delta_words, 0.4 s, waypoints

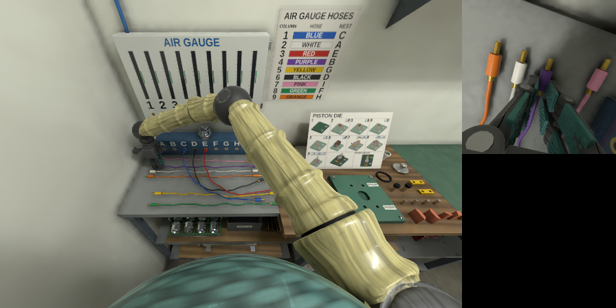R -399 682 614, 0 100 0, -3 0 100, 14. Base. Camera 1564, 0 70 72, 100 0 0

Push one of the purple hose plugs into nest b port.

R right 3 up 37 cw 1 close 14 B500500500
